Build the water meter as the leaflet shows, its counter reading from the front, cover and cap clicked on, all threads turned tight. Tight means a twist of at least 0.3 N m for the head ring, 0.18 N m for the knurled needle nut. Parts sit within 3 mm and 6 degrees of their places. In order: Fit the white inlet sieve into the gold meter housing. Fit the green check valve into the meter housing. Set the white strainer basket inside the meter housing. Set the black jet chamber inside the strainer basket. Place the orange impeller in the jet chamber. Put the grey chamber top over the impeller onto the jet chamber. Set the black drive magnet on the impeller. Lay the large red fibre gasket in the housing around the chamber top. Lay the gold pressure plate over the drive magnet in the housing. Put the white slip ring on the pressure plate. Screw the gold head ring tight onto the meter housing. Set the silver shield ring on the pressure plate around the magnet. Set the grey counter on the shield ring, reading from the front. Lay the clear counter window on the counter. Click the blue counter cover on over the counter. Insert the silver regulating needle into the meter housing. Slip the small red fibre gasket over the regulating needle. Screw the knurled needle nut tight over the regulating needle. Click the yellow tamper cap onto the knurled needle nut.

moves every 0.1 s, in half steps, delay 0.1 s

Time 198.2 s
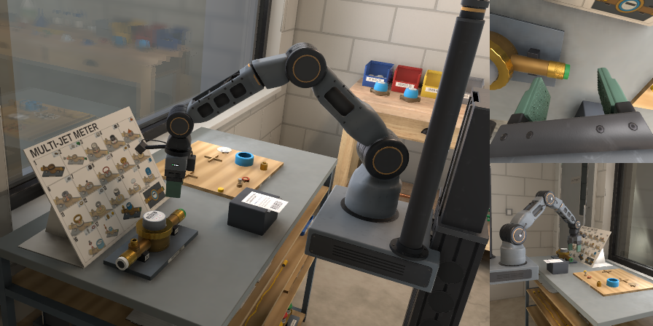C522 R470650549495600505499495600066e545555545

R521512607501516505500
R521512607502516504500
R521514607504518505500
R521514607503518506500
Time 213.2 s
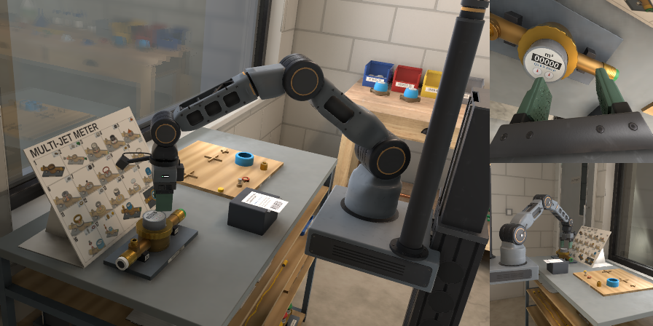C522 R467648524500600500476500597062e543559534

R540512607
R542512608
R543512606
R541510605
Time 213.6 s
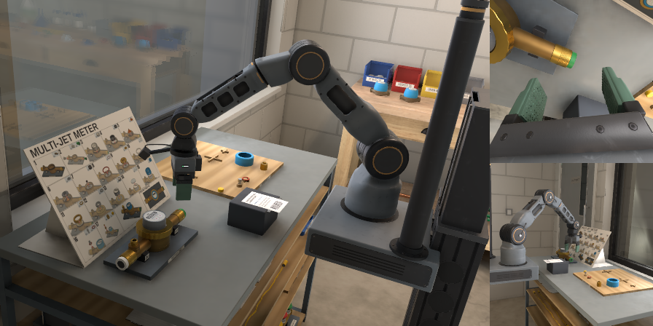C522 R476650546500600500476500597077e547552544

R540510607
R540512607500502500500
R541512605
R541512605
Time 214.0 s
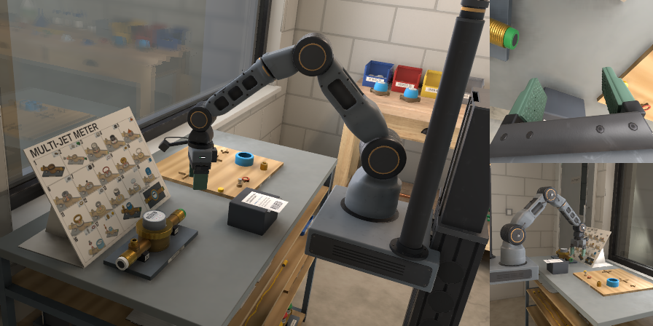C522 R485653569500600500476500597077e551550555

R543512606
R540512607
R541510605
R541510605
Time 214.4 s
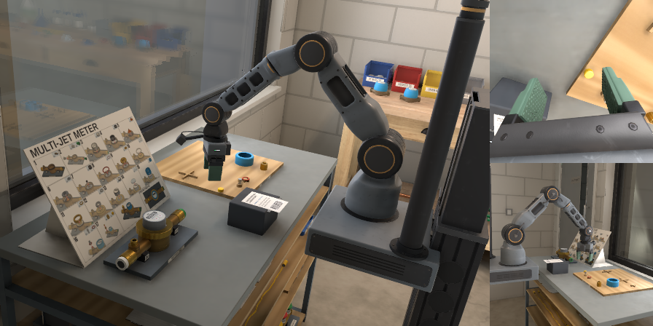C522 R494655591500600500476500597077e554550565

R541512605
R540512607
R540512607
R541510605
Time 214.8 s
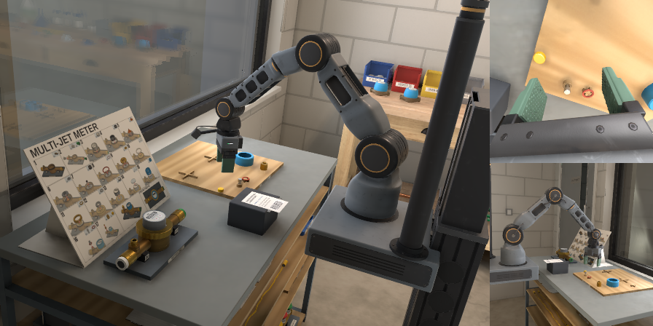C522 R503657614500600499476500597077e557553576

R541510605
R540512607
R540512607
R541512605
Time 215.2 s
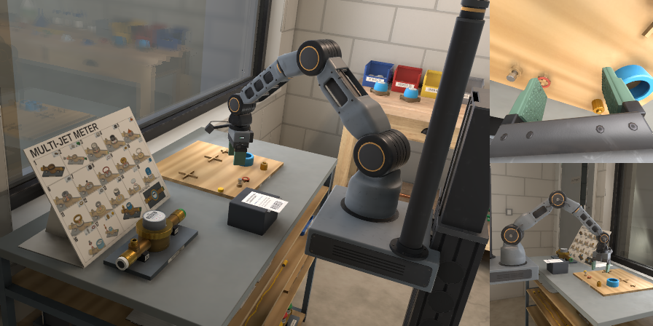C522 R512660636500600499476501597077e560559588

R540510602
R537510596
R528508572
R518504545
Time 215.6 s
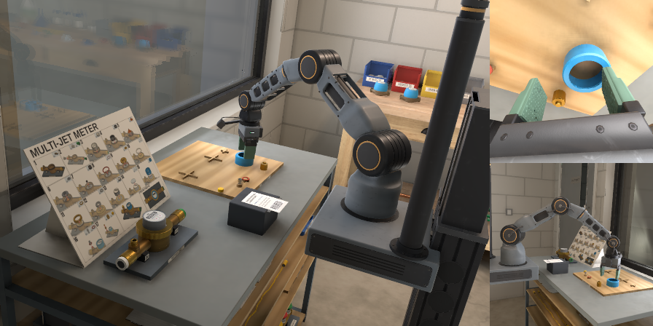C522 R520662656500600499476501597077e563567598

R507500520
hold
hold
hold
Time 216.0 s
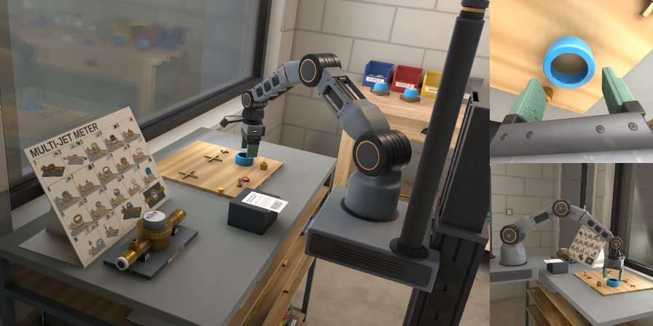C522 R521662658500600500476500597077e563569599

hold
R492504498
R484510495
R481520496
R486528496500502500500
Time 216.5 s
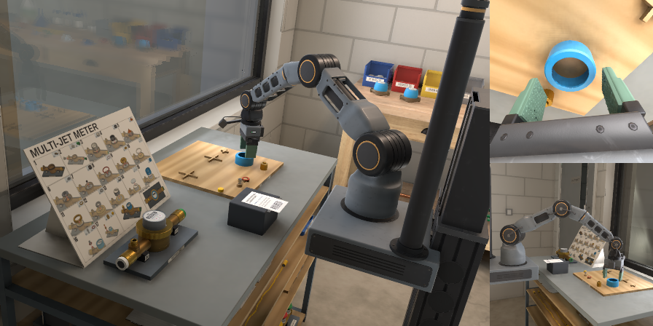C522 R519664658500600500476500597077e562571599

R492528498
R498522499
R500512500
hold
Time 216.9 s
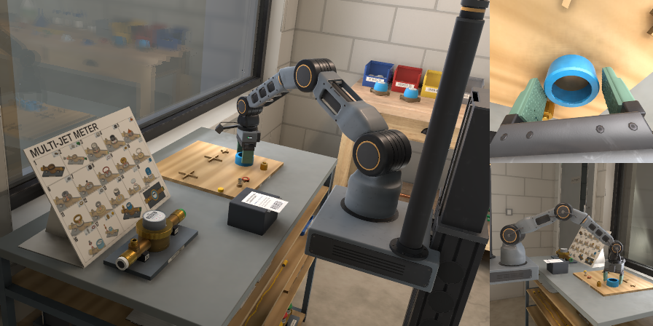C522 R517669657500600500477500597077e560573600

hold
R500500500500500500479
hold
hold
hold
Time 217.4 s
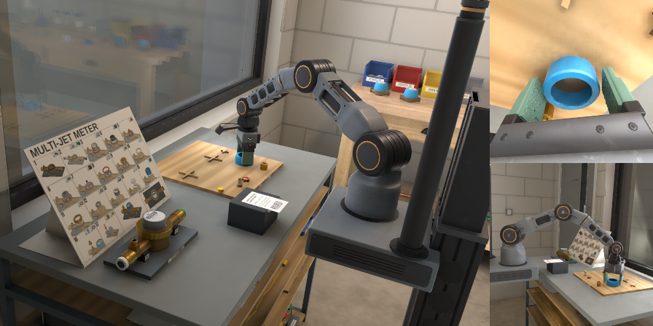C522 R517669658500600500477500597069e560574600

hold
hold
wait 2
R496490491
R492480474
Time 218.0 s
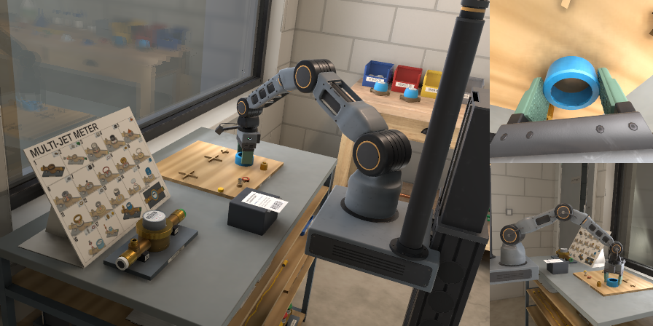C522 R517669657500600500477500597067e560573599

R479478444
R470482416
R463484400
R461484396
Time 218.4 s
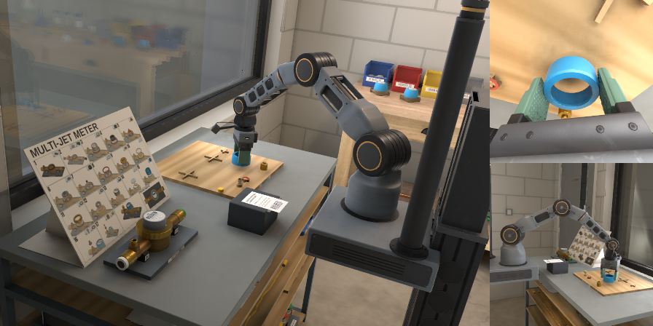C522 R511664641500600500477500597067e558564591

R462484394
R462482394
R462482394
R463482397
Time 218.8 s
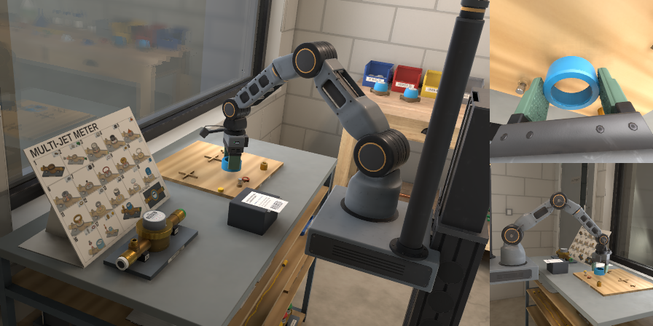C522 R504661622500600500477500597067e555556579

R463484397498498499500
R461484396
R461482396
R464482396
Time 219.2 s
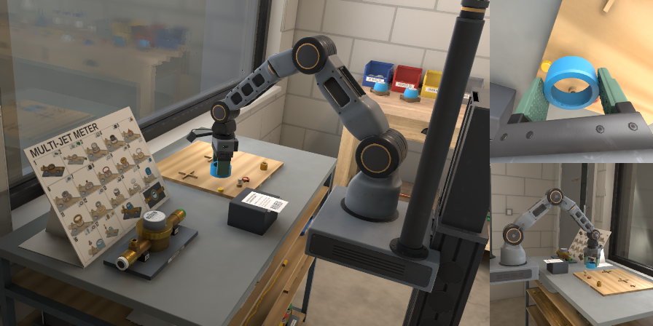C522 R495658599501600500477500597067e553552568

R464482396
R461484396
R461482396
R461482396
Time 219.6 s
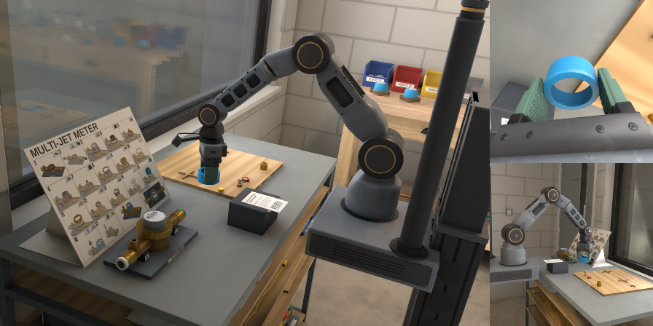C522 R487654577501600500477500597067e551551557

R463482397
R463484397
R461484396
R461482396
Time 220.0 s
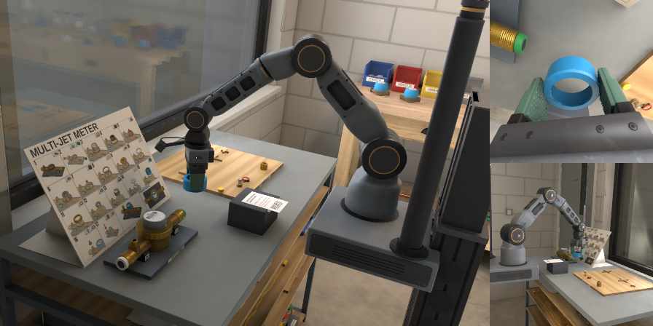C522 R478650552501600500477500597067e548552547

R461482396
R464484396
R462484395500498500500
R463484397
